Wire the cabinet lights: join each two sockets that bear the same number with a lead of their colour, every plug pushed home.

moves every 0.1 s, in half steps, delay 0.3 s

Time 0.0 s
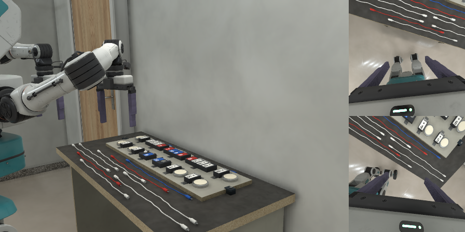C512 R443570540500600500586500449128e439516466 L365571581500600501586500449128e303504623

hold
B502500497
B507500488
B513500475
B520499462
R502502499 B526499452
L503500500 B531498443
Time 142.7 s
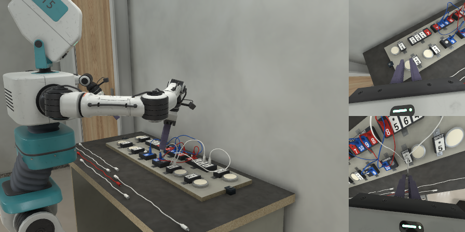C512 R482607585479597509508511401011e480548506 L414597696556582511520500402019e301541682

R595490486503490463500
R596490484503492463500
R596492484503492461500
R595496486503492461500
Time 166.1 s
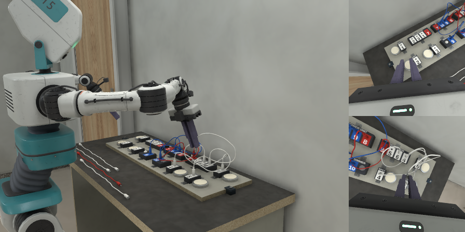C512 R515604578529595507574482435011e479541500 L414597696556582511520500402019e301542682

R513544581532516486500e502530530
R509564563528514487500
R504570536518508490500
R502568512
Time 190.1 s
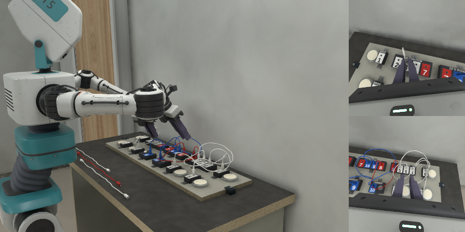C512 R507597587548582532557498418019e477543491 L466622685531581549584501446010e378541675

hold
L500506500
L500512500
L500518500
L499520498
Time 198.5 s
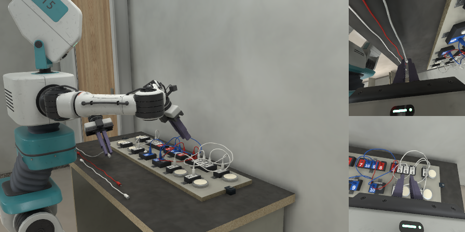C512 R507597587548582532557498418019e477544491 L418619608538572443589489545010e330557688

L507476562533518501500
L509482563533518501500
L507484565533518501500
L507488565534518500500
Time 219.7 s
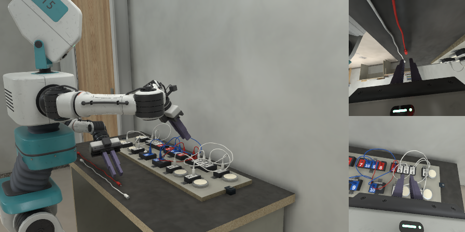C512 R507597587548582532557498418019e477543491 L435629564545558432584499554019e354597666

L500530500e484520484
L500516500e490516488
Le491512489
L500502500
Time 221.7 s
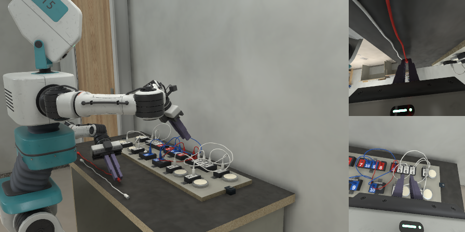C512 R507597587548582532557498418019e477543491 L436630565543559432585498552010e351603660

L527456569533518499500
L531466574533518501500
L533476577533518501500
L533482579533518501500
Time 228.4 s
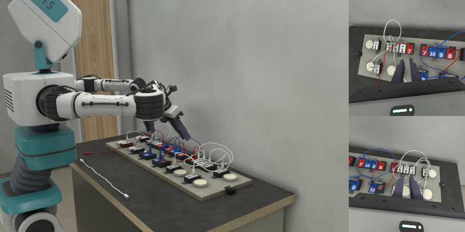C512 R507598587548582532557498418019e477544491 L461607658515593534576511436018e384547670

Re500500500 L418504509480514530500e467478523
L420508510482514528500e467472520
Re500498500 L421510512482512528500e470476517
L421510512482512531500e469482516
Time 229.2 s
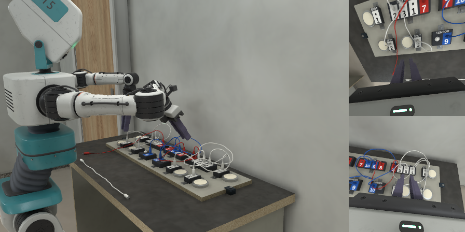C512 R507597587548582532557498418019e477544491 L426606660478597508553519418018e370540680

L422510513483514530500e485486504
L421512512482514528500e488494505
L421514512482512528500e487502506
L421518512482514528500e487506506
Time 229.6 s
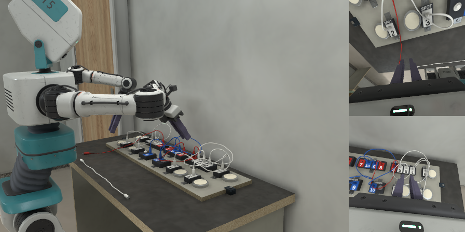C512 R507597587548582532557498418019e477544491 L411608662460592499542518411018e365535682

L424522512482514528500e497508503
L428530511485514528500e501516502
L432542510485514528500
L447558508483514527500
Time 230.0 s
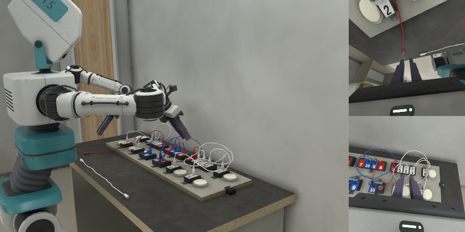C512 R507597587548582532557498418019e477544491 L393611665441581493529512405018e362535683

L461564507484512524500
L480550504490508516500
L496532501
L502514499
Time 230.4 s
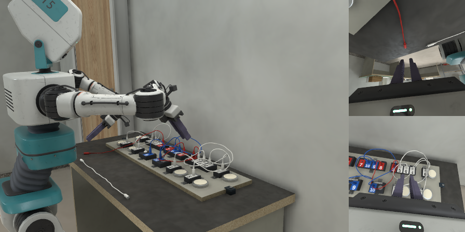C512 R507597587548582532557498418019e477544491 L377621667423563490516503401018e363542683

L500504500
hold
hold
hold
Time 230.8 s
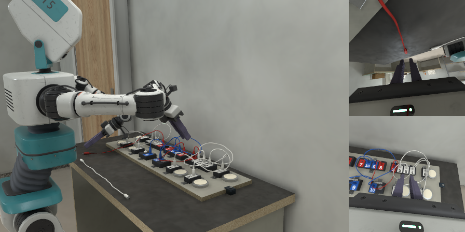C512 R507597587548582532557498418019e477544491 L374628667418557490512500401018e367549682

L502522499
L502542499502498499500
L500542500e512520493
L500530500e510512494
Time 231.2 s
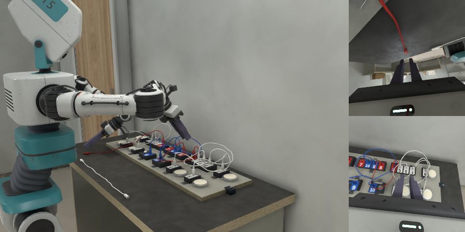C512 R507597587548582532557498418019e477544491 L374629668419557490512500401018e366549682

L500516500
hold
hold
L502500499499500498481
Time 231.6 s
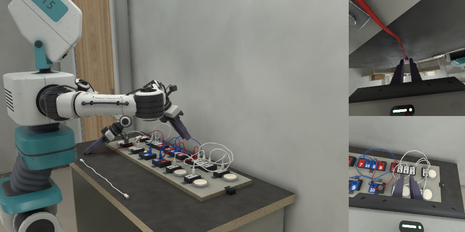C512 R507597587548582532557498418019e477544491 L374637667419557490513500401018e369553680

hold
L500500500500500500500
hold
hold
hold
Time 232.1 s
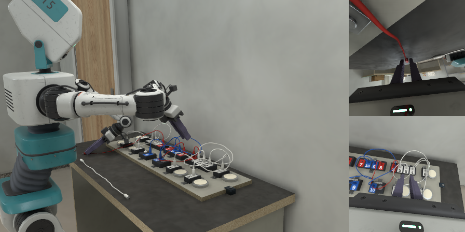C512 R507597587548582532557498418019e477544491 L374637667419558489513500401018e369553680

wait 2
L502466499502500496500
L507432499502498490500
L524414498506496479500
L540414495508494472500e462426514
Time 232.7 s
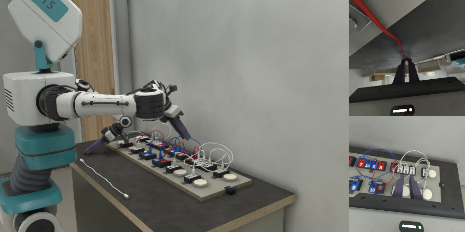C512 R507597587548582532557498418019e477544491 L374637667419558490513500401010e369553680

L562424493510494468500
L580440490510492468500
L592458488510492468500
L598472489510494465500
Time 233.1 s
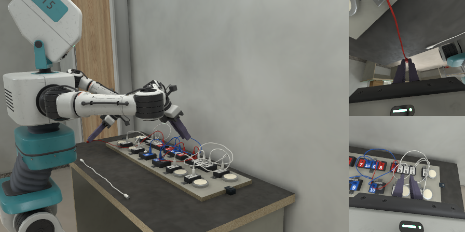C512 R507597587548582532557498418019e477544491 L381618667431572491516503401010e361540684

L600482489512494464500
L603486489512494464500
L605488488509494464500e522482486
L605490488509494464500e521478485
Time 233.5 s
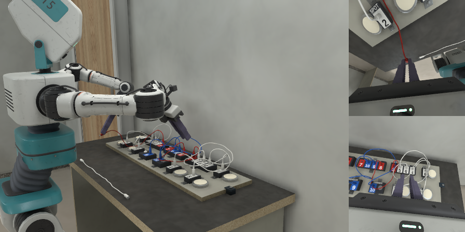C512 R507597587548582532557498418019e477544491 L399610665449586494521506402010e362532683

L602492488512494464500e520486486
L603490489512494464500e522494486
L602490488510494463500e522492486
L602490488510494463500
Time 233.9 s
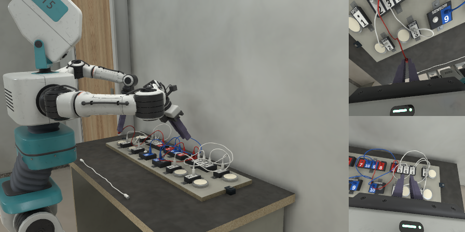C512 R507597587548582532557498418019e477544491 L424607662477597500528507404010e367528679

L602490488512494464500
L603492489510492465500
L603494489510492463500
L603496489510494463500e529500478
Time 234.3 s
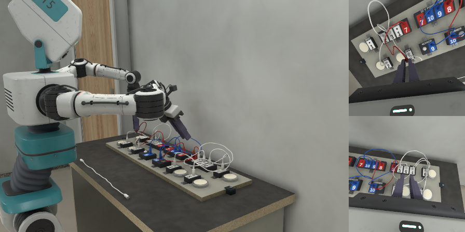C512 R507597587548582532557498418019e477544491 L447605659503600509535507407010e373526676

L602504488512494464500e533504475
L598518489512494464500e536516475
L587544492512494464500e532528479
L569564495511494467500
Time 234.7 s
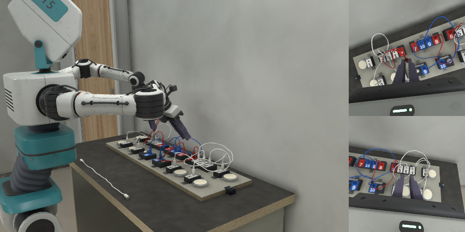C512 R507597587548582532557498418019e477544491 L469604657528594517541504409010e380527672

L539572496508496478500
L512570498502500490500
L500548500
L498524501
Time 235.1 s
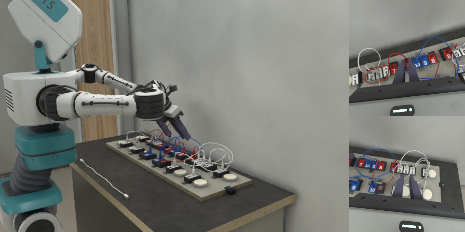C512 R507597587548582532557498418019e477544491 L486612655547584525546501411010e387533666

L498508501
hold
hold
hold
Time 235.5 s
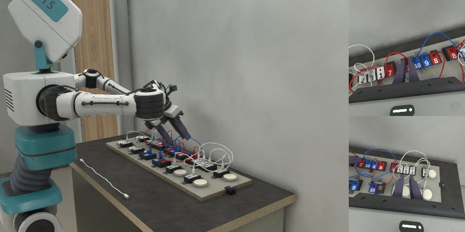C512 R507597587548582532557498418019e477544491 L487622654551582526546500411010e389539666

hold
L500508500
L498514501
L497520500
L499520498
L499522498
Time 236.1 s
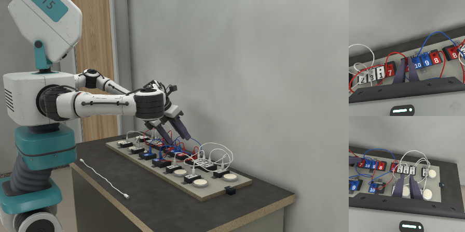C512 R507597587548582532557498418019e477544491 L487622655551582526546500411010e389540666

L496528498e506508495
L495534497
L493536495
hold
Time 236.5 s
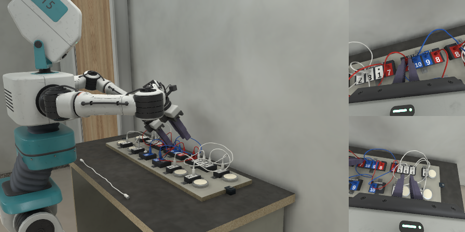C512 R506597587548582532557498418019e477544491 L487626655552581527546500411010e389542666

L495534497
L496522498
L500508500
L500506500
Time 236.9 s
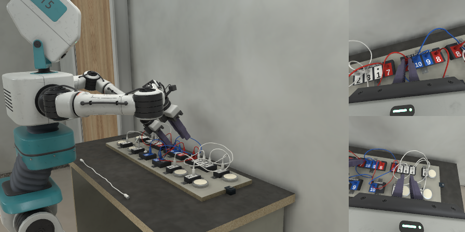C512 R506597587548581532557498418019e477544491 L487627654554580528546500411010e389542666

hold
L500506500
hold
L500506500498500501510
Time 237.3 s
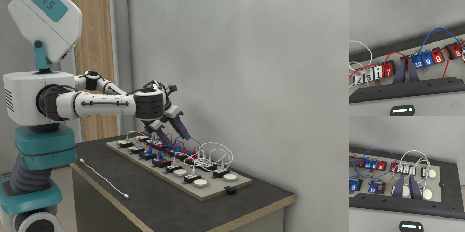C512 R507598587548582532557498418019e477544491 L487627655552582526546500411010e390542665

L500506500498500501508
hold
hold
hold
hold
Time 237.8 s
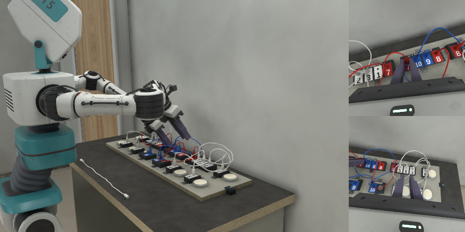C512 R507597587548582532557498418019e477544491 L487627655551582526546500411020e390542665

hold
hold
L482470491
L465442480498498501500
L457430474490490503500e473446518
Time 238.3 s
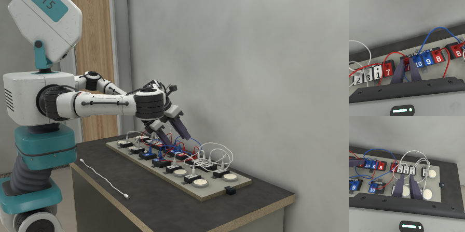C512 R507597587548582532557498418019e477544491 L487627655551582526546500411018e390542665

L456434466478482505500
L458442457472478508500
L461450447469478510500
L463460440469476510500
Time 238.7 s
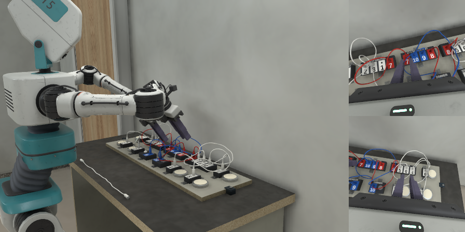C512 R507597587548582532557498418019e477544491 L480616650549584524550495413018e386535668

L466470432470476507500
L471482425470476507500e503490495
L474488423471478509500
L478494421471478509500
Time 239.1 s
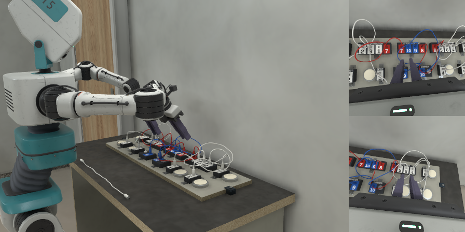C512 R507597587548582532557498418019e477544491 L472606640541590513563482424018e382529670

L480502420470478507500
L483506420470478507500
L483508420470478507500
L484510419470478507500e512516493
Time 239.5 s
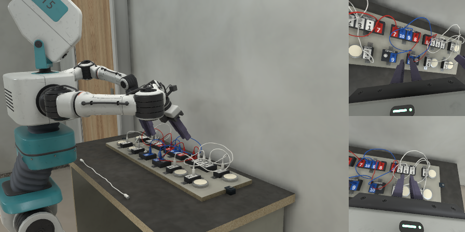C512 R507597587548582532557498418019e477544491 L466603623535594500576471442018e384529669

L484510419470476507500e512516493
L483508420470476507500e510520494
L483508420470478507500e510522494
L483508420470478507500e510522494
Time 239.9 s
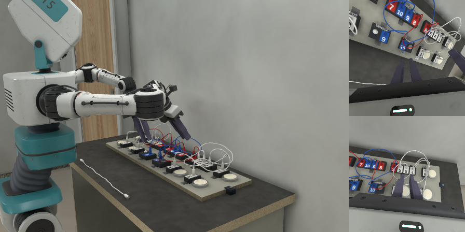C512 R507597587548582532557498418019e477544491 L462605603531593482587464467018e386532667

L484508419470478507500
L484510419470478507500
L483510420471478506500
L483508420471478506500
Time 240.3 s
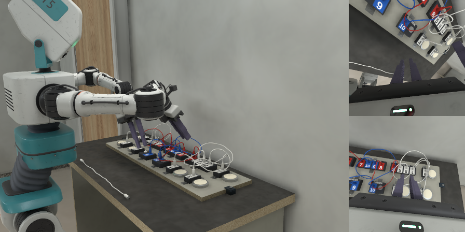C512 R507597587548582532557498418019e477543491 L459607588531590468593464488018e389537665

L483508423472478508500e512526487
L486506436475482508500e512520487
L490506451481486505500e508522488
L488506455484488503500e502560493
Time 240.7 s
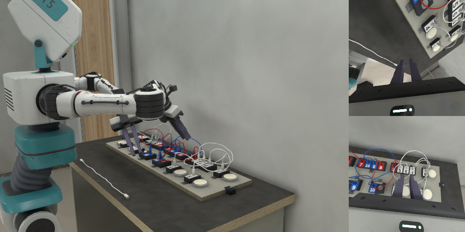C512 R507597587548582532557498418019e477543491 L455609568533582453594470514018e392543663

L488508455484488503500e490634485
L491514455483486504500e473682468
L493516454481486505500e462678446
L489518449480484504500e454656429
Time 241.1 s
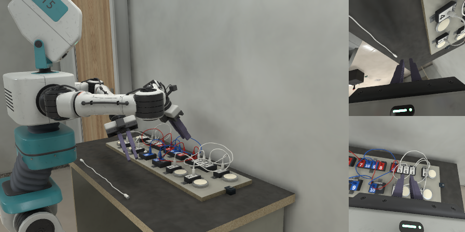C512 R507597587548582532557498418019e477544491 L452610556535576445593477528018e394551660

L487528441475480505500e437646412
L486542436472478508500e419636401
L486560446472476508500e400620403
L489566459475478505500e395594416
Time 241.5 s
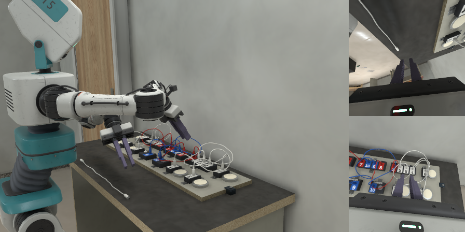C512 R507597587548582532557498418019e477544491 L450614546539568439590485541018e387587650

L492552478484488503500e424554444
L496530493e461524473
L500514500e487508490
Le496502498
